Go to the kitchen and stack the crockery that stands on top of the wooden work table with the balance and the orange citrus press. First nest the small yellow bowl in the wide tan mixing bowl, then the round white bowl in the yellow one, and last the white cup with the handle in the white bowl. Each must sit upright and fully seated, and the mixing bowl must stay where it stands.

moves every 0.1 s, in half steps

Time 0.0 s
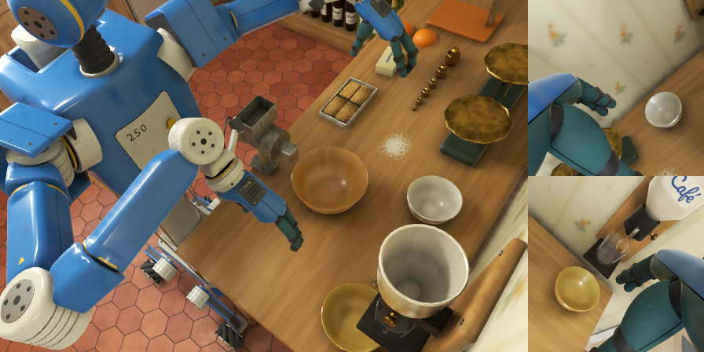C557 R482665332500600500579500438096t515488623i521606624m504606625e404633288 L541650415500600500421500562096t515512623i521394624m504394625e507655491

R497498499t500501500i500499500m500499500 L496496500
R500506496499498498500t500512501i500488501m500488500
R504518491498494496500t500512501i500486501
R510536484497490495500t500514501i500487500m500488500
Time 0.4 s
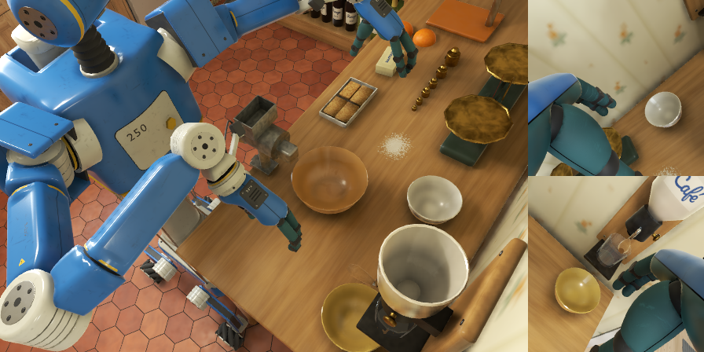C557 R483667331501600499580499440080t515499624i521593625m504595625e403634288 L541650415500600500421500562096t515512623i521394624m504394625e507655491

R516548478496486493500t500512500i500488500m500488500
R523566470496482493500t500512500i500488500m500488500
R529576465495480489500t500512500i500488500m500488500
R531586459494478488500t500511500i500488500m500488500 L497498499
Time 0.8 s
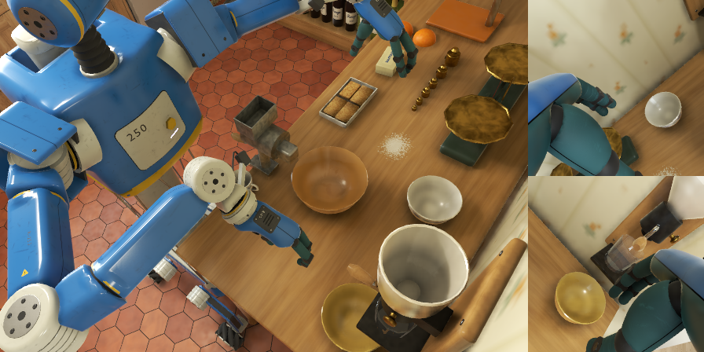C557 R489681325507600496587492451051t515514625i521578625m504581625e399641285 L541650415500600500421500562096t515512623i521394624m504394625e507654491

R533592459494474488500t500510500i500493500m500488500
R533592459494474488500t500509500i500495500m500495500
R532588461495476487500t500503500i500497500m500495500
R529580465495478487500t500503500i500497500
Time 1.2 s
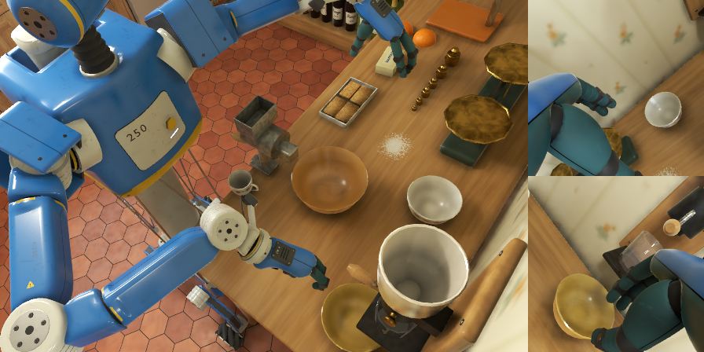C557 R496699317515599494593484466034t515522625i521571625m504572625e394652284 L541650415500600500421500562096t515512623i521394624m504394625e507655491

R527572470496480488500t501506499i500494499m500496499
R523564475497482490500t500501500i500499500m500499500
R520556481499484489500
R517548485500488491500
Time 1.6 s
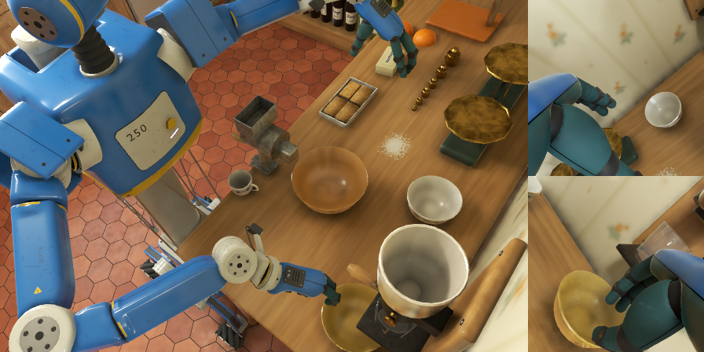C557 R501712312522597495595477478030t515524624i521569625m504570625e391660284 L541650415500600500421500562096t515512623i521394624m504394625e507655491

R512540489499490494500
R509530491500492496500
R506524495500494496500
R504512498
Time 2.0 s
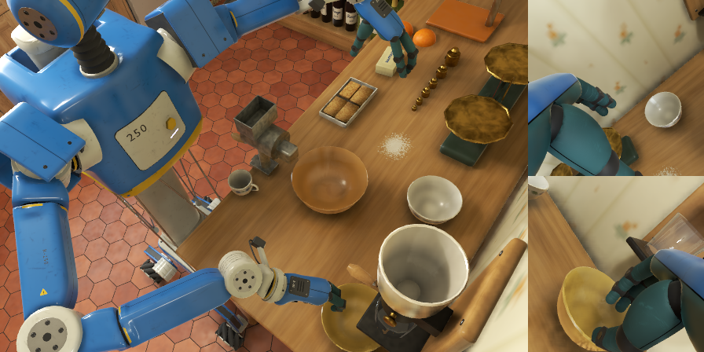C557 R503718310525597496595475483031t515524625i521569625m504570625e391664285 L541650415500600500421500562096t515512623i521394624m504394625e507655491

R500504500499498498500
hold
hold
hold
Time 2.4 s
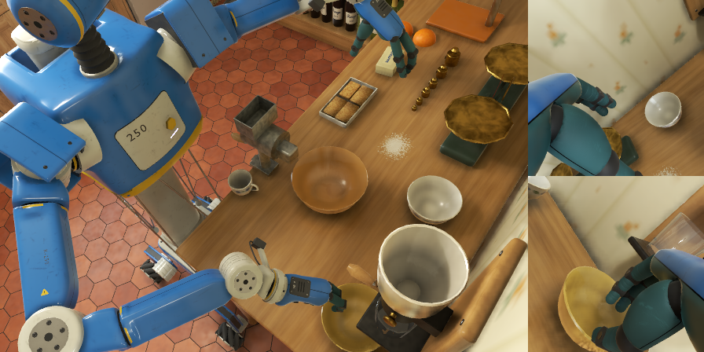C557 R504718310525597496595474484031t515524625i521569625m504570625e391664285 L541650415500600500421500562096t515512623i521394624m504394625e507655491

R497496499
hold
R496492500
hold
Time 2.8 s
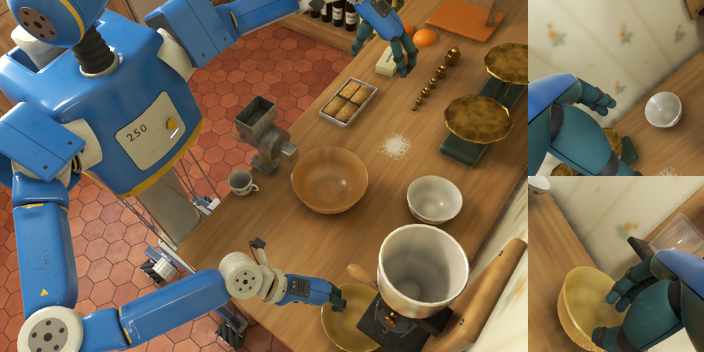C557 R503718310525597496595474483031t515524625i521569625m504570625e391664285 L541650415500600500421500562096t515512623i521394624m504394625e507655491

R496494500
hold
hold
R497498499t500494500i500494500m500495500
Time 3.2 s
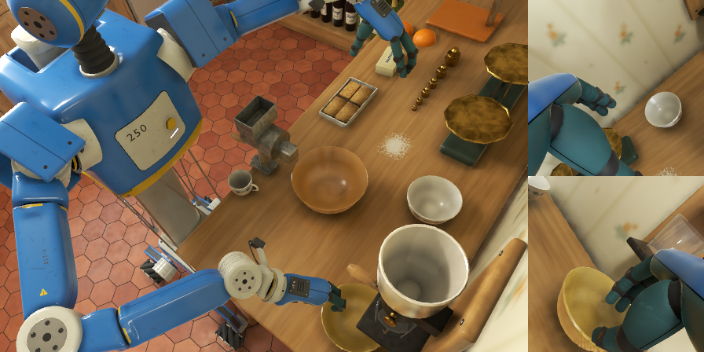C557 R503718310525597496595474483031t515523625i521569625m504570625e391664285 L541650415500600500421500562096t515512623i521394624m504394625e507655491

Rt500487500i500487498m500486496
Ri500483495m500484493
Ri500483494m501484492
Ri499484492m501486491
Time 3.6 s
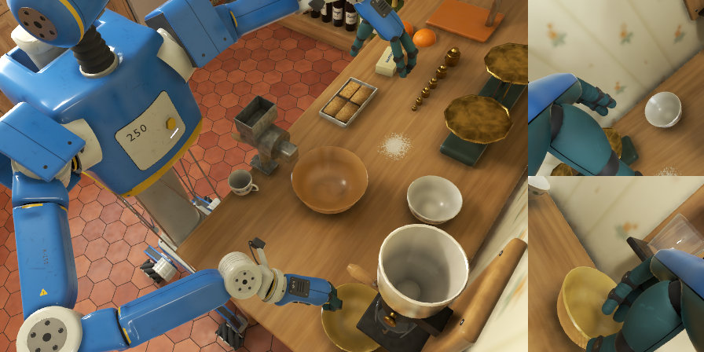C557 R503718310525597496595474483024t515511625i521549620m505551618e391664285 L541650415500600500421500562096t515512623i521394624m504394625e507655491

Ri499488493m501488493
hold
Rm500497498
hold
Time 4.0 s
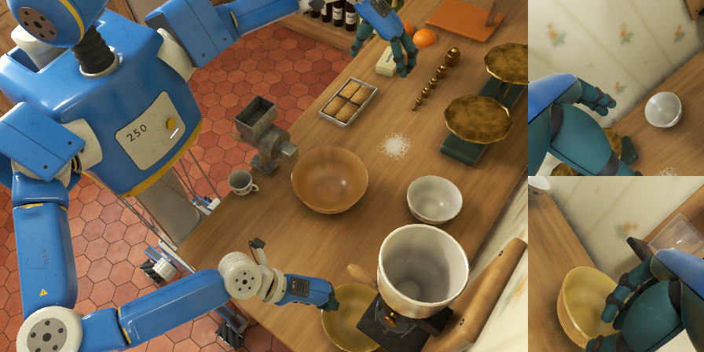C557 R503718310525597496595474483015t515511625i520540614m505541612e391664285 L541650415500600500421500562096t515512623i521394624m504394625e507655491

hold
R501512497
R505528493
R512544492
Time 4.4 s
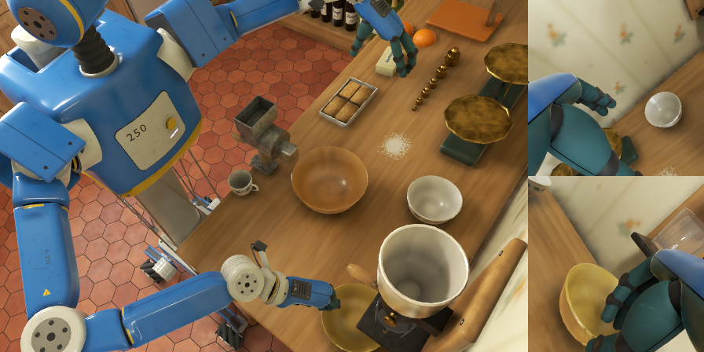C557 R504722309525597496595474484015t515511625i520540614m505541612e391665285 L541650415500600500421500562096t515512623i521394624m504394625e507655491

R516548492
R516546496
R512540496
R508530498
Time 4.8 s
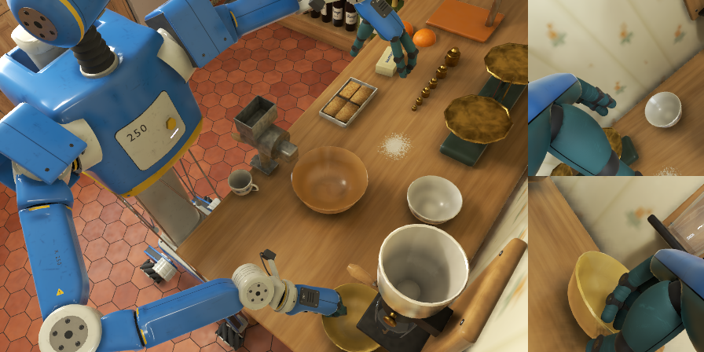C557 R507730309525597496595474484015t515511625i520540614m505541612e394671288 L541650415500600500421500562096t515512623i521394624m504394625e507655491

R504520498
R500510500
hold
R497498499
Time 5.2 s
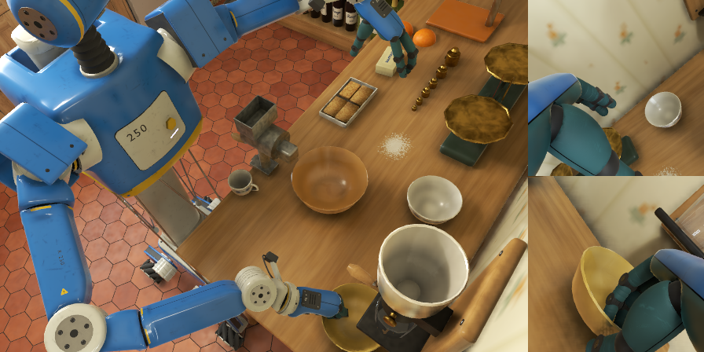C557 R508733308525597496595474484015t515511625i520540614m505541612e395673289 L541650415500600500421500562096t515512623i521394624m504394625e507655491

Ri500499499
hold
Rt499518500
Rt499525498
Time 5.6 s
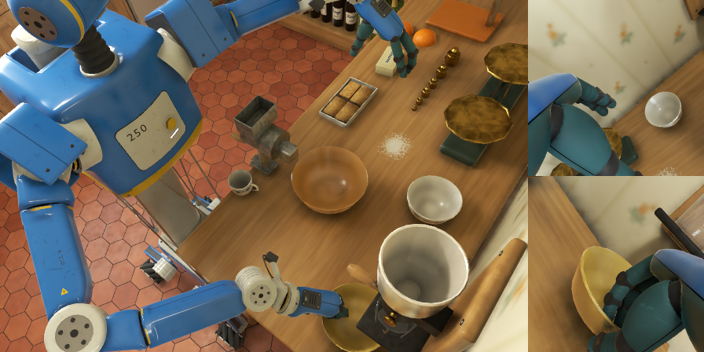C557 R508733308525597496595474483006t515519625i520540614m505541612e395673289 L541650415500600500421500562096t515512623i521394624m504394625e507655491

Rt501526497
Rt502527493
Rt501530490i498497499
Rt500531489i497494498m500498499
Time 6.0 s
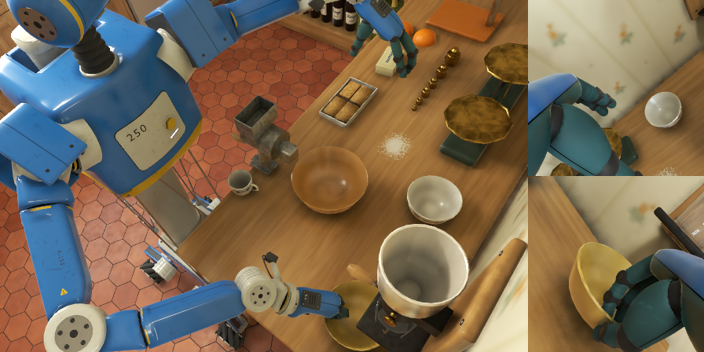C557 R508733308525597496595474483002t515527625i522543616m505544613e395673289 L541650415500600500421500562096t515512623i521394624m504394625e507655491

Rt499530489i496491496m500495497
Rt498530489i495489493m500491495
Rt498530489i495487490m502489492
hold
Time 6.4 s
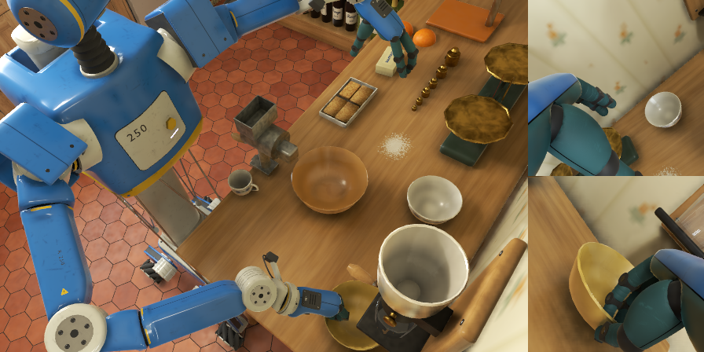C557 R508733308525597496595474483001t513527625i521541616m505544615e395673289 L541650415500600500421500562096t515512623i521394624m504394625e507655491

hold
R494484505
R491472513499498498500t503530490i499498496m501495495
R489456523499492498500m501492492
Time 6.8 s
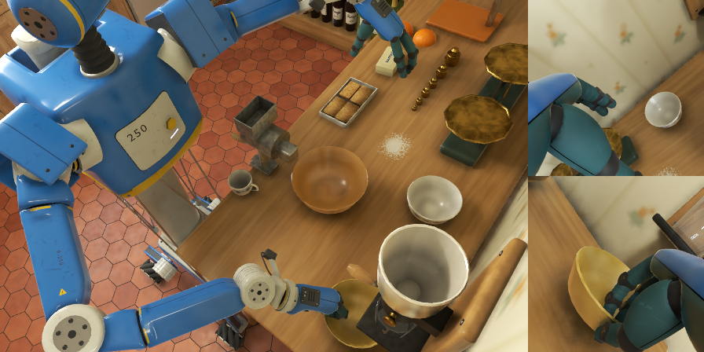C557 R508731310526597496595474484002t514527625i522543616m504545615e395672288 L541650415500600500421500562096t515512623i521394624m504394625e507655491

R488448538499486498500m501490490
R486436556501476497500i496491493m500488489
R485434573500470496500i494488491m499488489
R491438588500466496500i495488491m499488489
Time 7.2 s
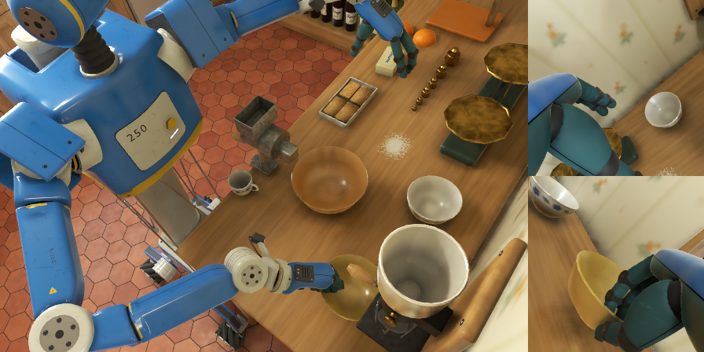C557 R506720322527596500596473500002t514528625i522544616m505545614e394665286 L541650415500600500421500562096t515512623i521394624m504394625e507655491

R494446598501464497500
R496454606501462497500
R497458609501462497500
R500466610501462497500
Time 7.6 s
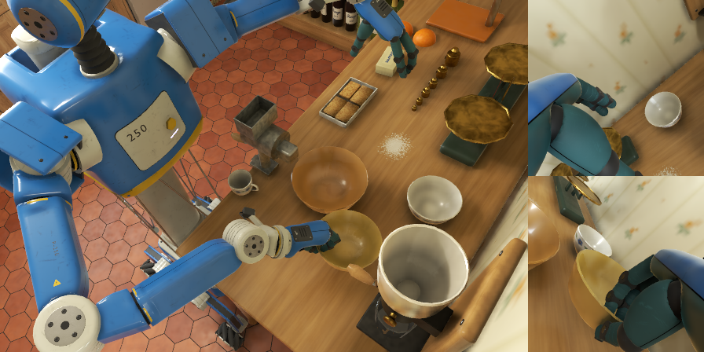C557 R506712343527596507593472524002t514528625i521544616m505545614e400659287 L541650415500600500421500562096t515512623i521394624m504394625e507655491

R502470609501464497500
R500476606501464497500
R501478603503466496500
R502484591503470496500
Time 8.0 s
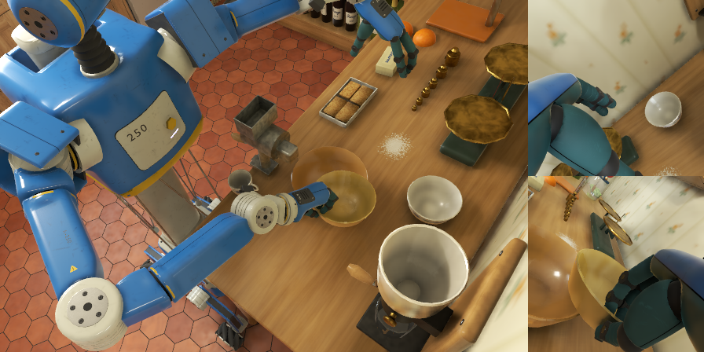C557 R507708364526596514584470545002t514528625i521544616m505545614e411654291 L541650415500600500421500562096t515512623i521394624m504394625e507655491

R500486583503472496500
R498490571501476497500
R496490563501480497500
R495494552502484499500
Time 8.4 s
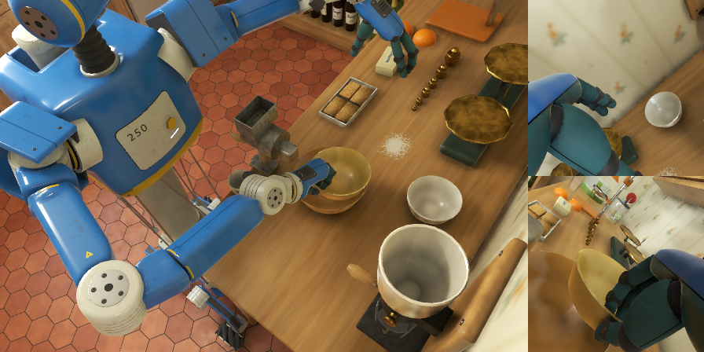C557 R507707378525595518576470558002t514528625i521544616m505545614e420651296 L541650415500600500421500562096t515512623i521394624m504394625e507655491

R495496543502486499500
R493500530502488499500
R490502521501492497500
hold
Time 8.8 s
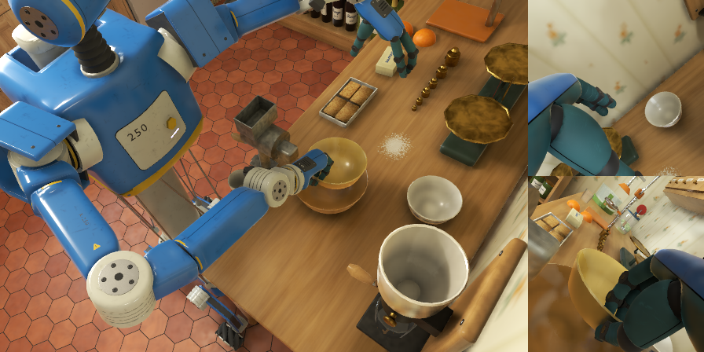C557 R507708384523595520571469563002t514528625i521544616m505545614e423649299 L541650415500600500421500562096t515512623i521394624m504394625e507654491

R493496504502498499500
R496494500
hold
hold
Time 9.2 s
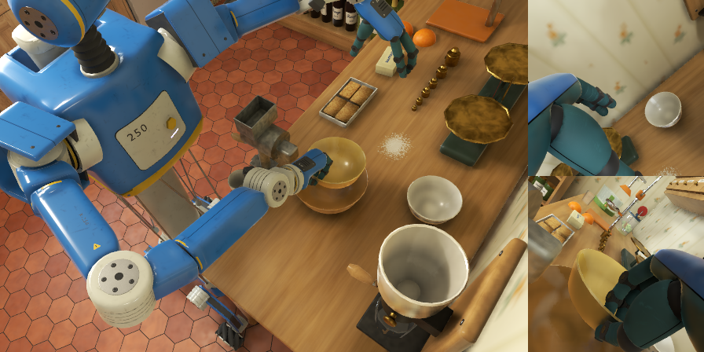C557 R506708384523595521571469563002t514528625i521544616m505545614e424649299 L541650415500600500421500562096t515512623i521394624m504394625e507654491

hold
R494508501
R493522504498500501500
R492538506496500502500
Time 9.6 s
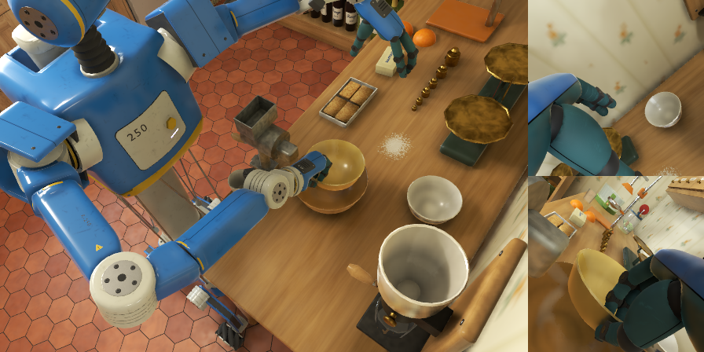C557 R506711384522595520571470563002t514528625i521544616m505545614e424651299 L541650415500600500421500562096t515512623i521394624m504394625e507655491

R491546509497500504500
R489560510496500505500
R489566510494500505500
R490562507492500506500e518522522
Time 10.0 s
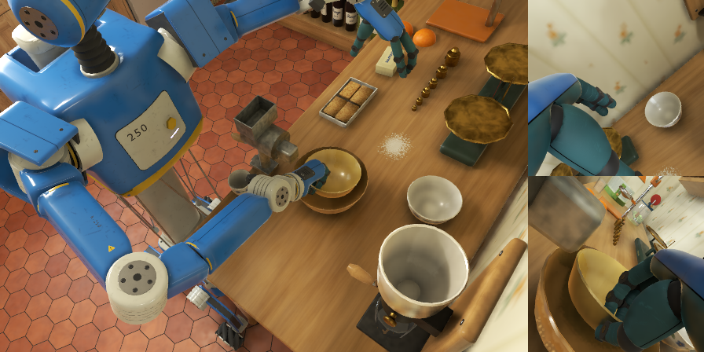C557 R505724386518597516572476565002t514528625i521544616m505545614e425658302 L541650415500600500421500562096t515512623i521394624m504394625e507655491

R495550503493500508500e525492523
R497528499491500509500
R496514497488502511500
R496506497488502511500
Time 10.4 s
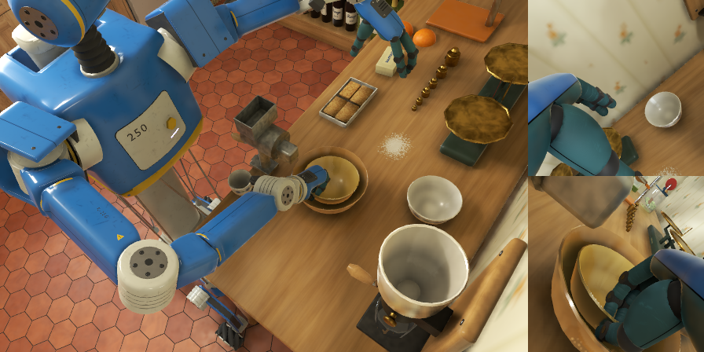C557 R504730385511599509574486565001t514528625i521543615m505544613e430655306 L541650415500600500421500562096t515512623i521394624m504394625e507655491

R496506497490500512500
R498504496491500509500
R496502497493500508500
R496500500494500505500
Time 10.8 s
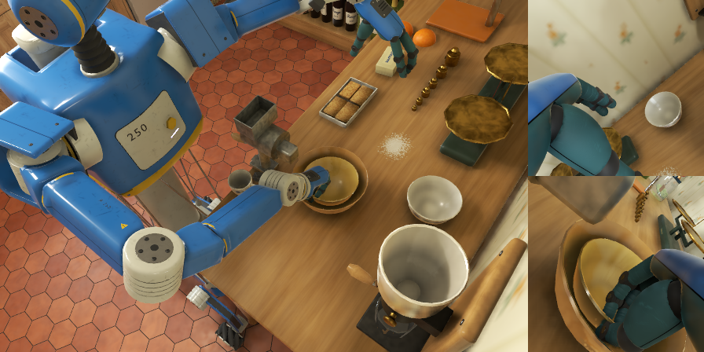C557 R504732385505600504575494566001t513527625i521543614m505544612e434651309 L541650415500600500421500562096t515512623i521394624m504394625e507654491

R497500499496500505500t504529490i499496499m500497499
Ri499493498m500495499
Ri499492498m500493498
Ri499491496m501491497
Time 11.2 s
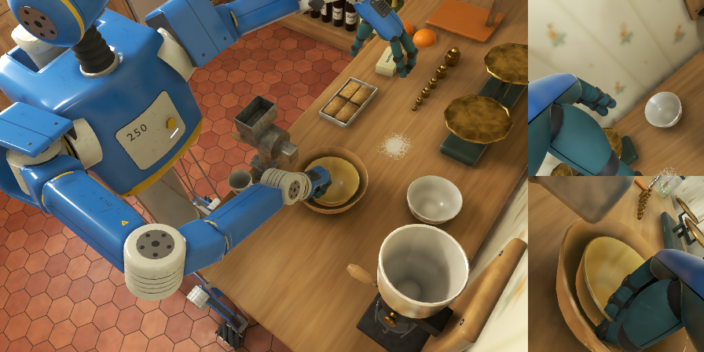C557 R504732385504600503575496566000t514528625i520543617m505545615e434650310 L541650415500600500421500562096t515512623i521394624m504394625e507654491

Rt503528490i500488493m501490495
Ri500487490m502489493
Rt497501500i499515507m498515509
Ri498516507m500515509
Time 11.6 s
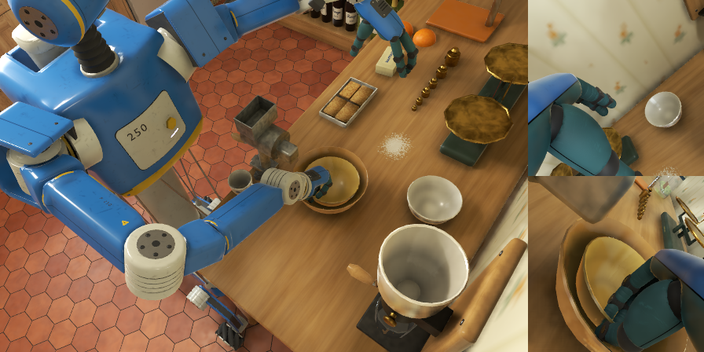C557 R504732385504600503575496566002t514528625i520543617m504545616e434650311 L541650415500600500421500562096t515512623i521394624m504394625e507654491

Ri497516507m501516509
R496498500i498515504m502514504
Ri500510502m500508501
Rt501500500i501505501m499503500
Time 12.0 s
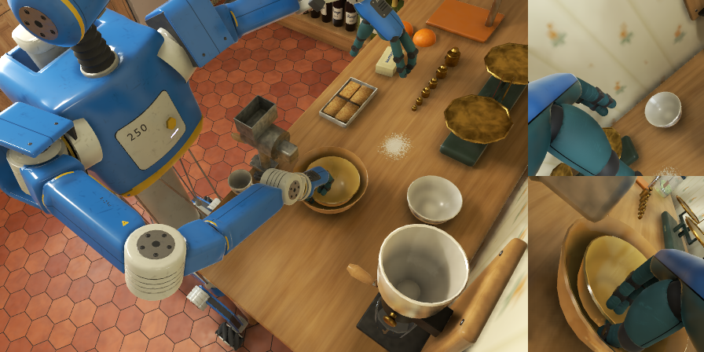C557 R504732385503600502575496566022t511528625i518565625m505566625e434650310 L541650415500600500421500562096t515512623i521394624m504394625e507654491

Rt502500500i501500500m499499499
Rt503500500
Rt504499500
Rt504499500i500499499
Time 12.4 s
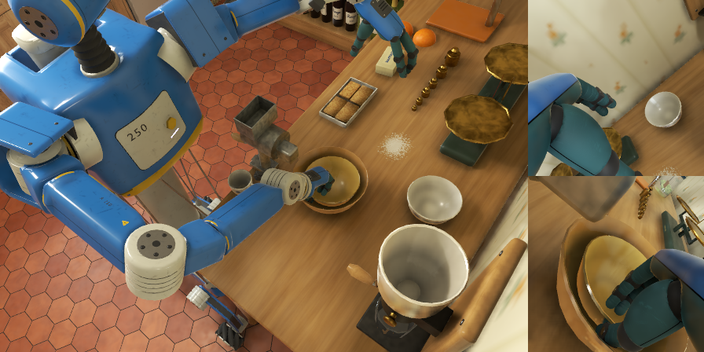C557 R504732385503600502575496566021t515529625i518564625m504565625e434650311 L541650415500600500421500562096t515512623i521394624m504394625e507654491

hold
hold
Rt499499500
Rt497500500
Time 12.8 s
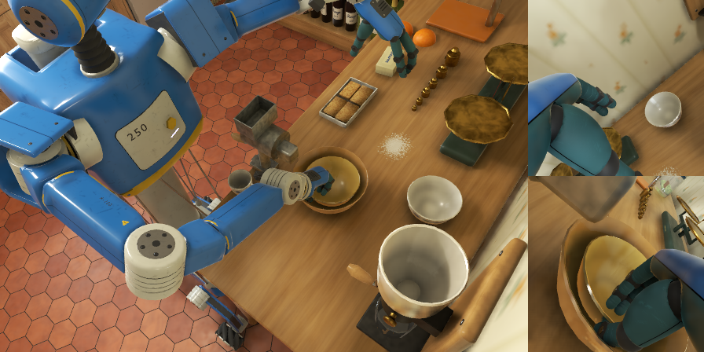C557 R504732385503600502575496566021t516529625i518563624m504565625e434650311 L541650415500600500421500562096t515512623i521394624m504394625e507654491

Rt496500500
R497498499t495500500
hold
R497498499
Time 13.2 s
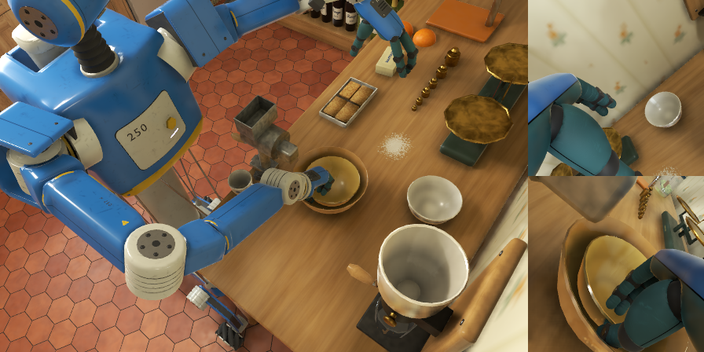C557 R504732385503600502575496566021t512529625i518563624m504565625e434650311 L541650415500600500421500562096t515512623i521394624m504394625e507654491

Rt499500500
Rt501500500
Rt502499500
R497496499t503499500 L497498499
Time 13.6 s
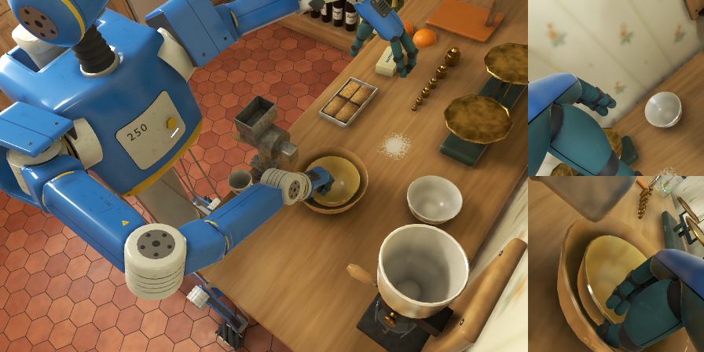C557 R504732385503600502575496566020t513529625i518563624m504565625e434650311 L541650415500600500421500562096t515512623i521394624m504394625e507654491

R491484496t503499500 L503508492500502500500e496494506
R487468491t503499500 L510522484500506500500e493492513
R478448484 L516538474499508498500e497506504
R474434480t500498500e481448476 L521552467499510498500e503524492
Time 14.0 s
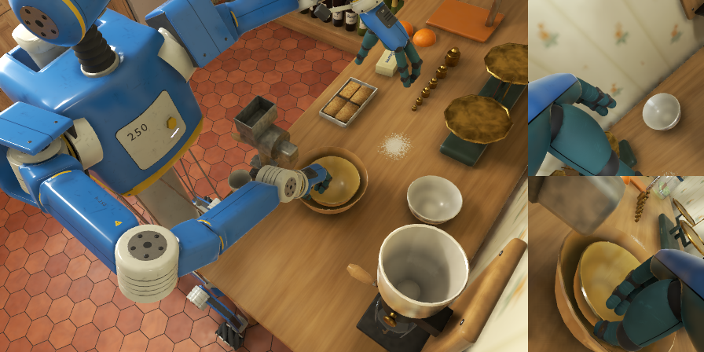C557 R502727384503600502575496566019t516530624i518563624m504565625e433647308 L543654412500600500423500564096t515512623i521394624m504394625e506654492

R468418478t498498500 L531566455499512498500
R465406480t497499500i501500500 L538574447499514498500
R452406486i501501501 L542584445499516498500e512564458
R444412491i502501501 L545584443499518498500
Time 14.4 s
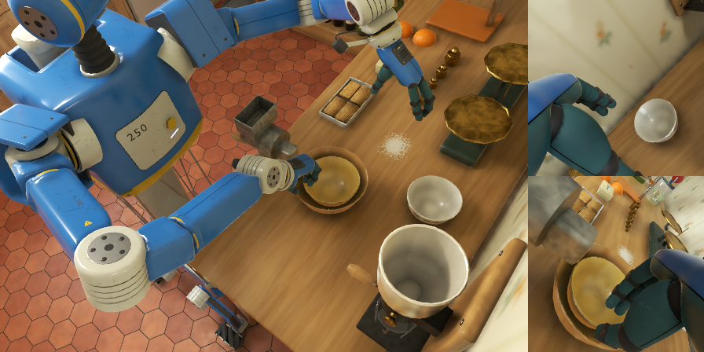C557 R494709379504600502575496566021t514528624i519564625m504565625e426634302 L552671401500600500431500572096t515512623i521394624m504394625e508662487

R436428494 L545584443499518498500
R434440493 L546584441499518498500
R436454493 L544586441499518498500
R442464492m500500501 L544586441499518498500
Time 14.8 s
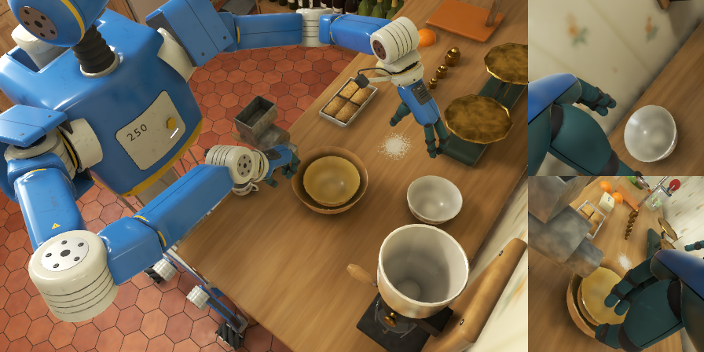C557 R482698378504600502575496566022t514528624i521565625m504565625e417625297 L561689390500600500440500580096t515512623i521394624m504394625e510672477

R452472493 L543582444498516496500
R458478497 L542578447496516497500
R467486497 L538570456497514499500
R474490498 L532564461499512498500
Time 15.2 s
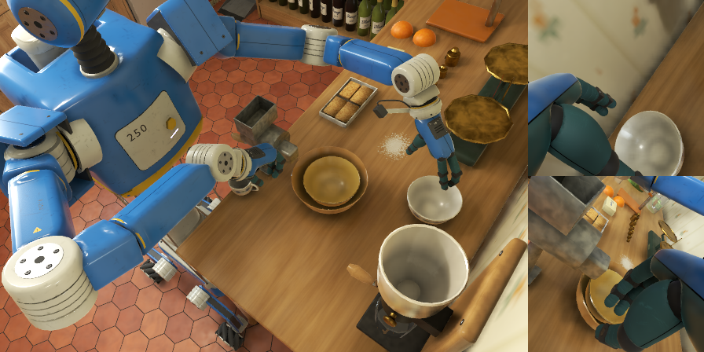C557 R475694377504600502575496566022t514528624i521565625m504565626e411622294 L570704380500600499449501586096t515512623i521394624m504394625e511678467

L527558468499510498500
L522550473499510498500
L516542478499508498500
L510536484499506498500
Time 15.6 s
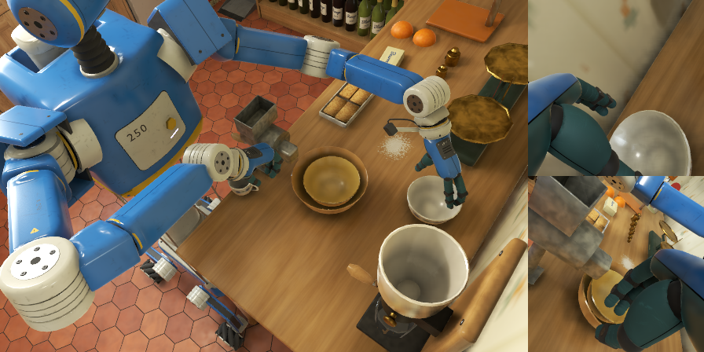C557 R474694377503600502575496566022t514528624i521565625m504565626e410622294 L574715375501600498454502589096t515512623i521394624m504394625e511681459

L505526493499504498500
R496496500 L501518497499504498500
L499508498
L497502499
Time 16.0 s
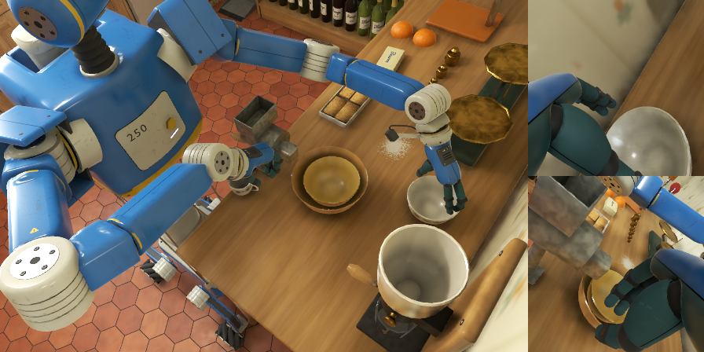C557 R474694377503600502575496566022t514528624i521565625m504565626e410622294 L575719374501600498456502590096t515512623i521394624m504394625e511683458

hold
hold
hold
hold
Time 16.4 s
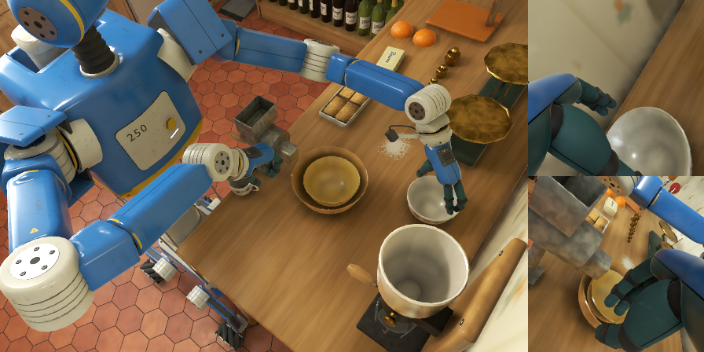C557 R474694377503600502575496566022t514528624i521565625m504565626e410622294 L575719374501600498456503590096t515512623i521394624m504394625e511683457

L496492500
L494492501
hold
hold
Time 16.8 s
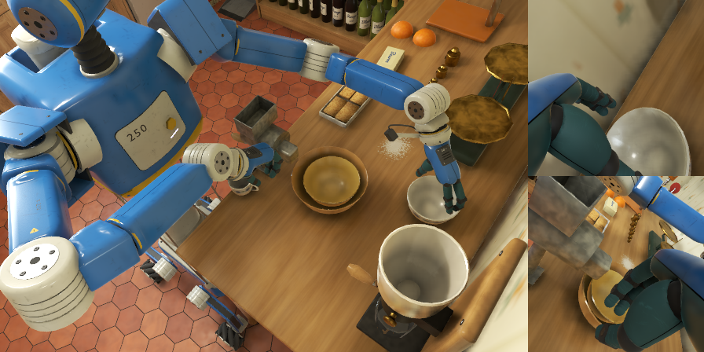C557 R474694377503600502575496566022t514528624i521565625m504565626e410622294 L575718374501600498456503590096t515512623i521394624m504394625e510683458

hold
L497496499i500499500
Lt500505498i500494497m500497498
Lt499512494i500488494m500490494
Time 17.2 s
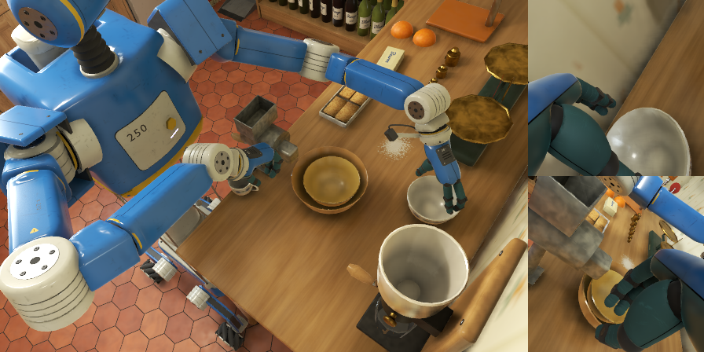C557 R474694377503600502575496566022t514528624i521565625m504565626e410622294 L575718374501600498456503590096t515514622i521393624m504392624e511683458

Lt499518489i500481488m500482489
Lt501519485i500480486m500482487
Lt500513489m500489491
Lt500506493i500492492m500492493
